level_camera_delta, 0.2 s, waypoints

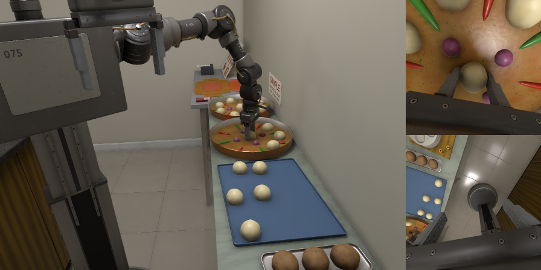R -129 92 436, 0 100 0, -81 0 -59, 110. L 181 553 1128, 0 100 0, -50 0 -87, 51. Base. Camera 578, -3 43 90, 100 6 0

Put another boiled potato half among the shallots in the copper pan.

R499500501 L500505501500500499514 B500500500
